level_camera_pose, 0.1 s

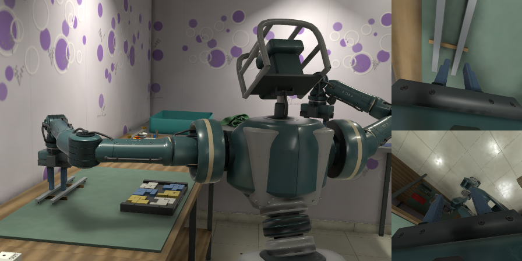R 450 278 1581, 0 100 -1, 77 0 -64, 57. L -441 436 1380, 0 100 0, 99 0 -14, 30. Base. Camera 499, 1 17 99, 100 -3 0
R612569645500600499577500436057 L390609595500600500599500486030 B500500500

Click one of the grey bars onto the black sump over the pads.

L390609597
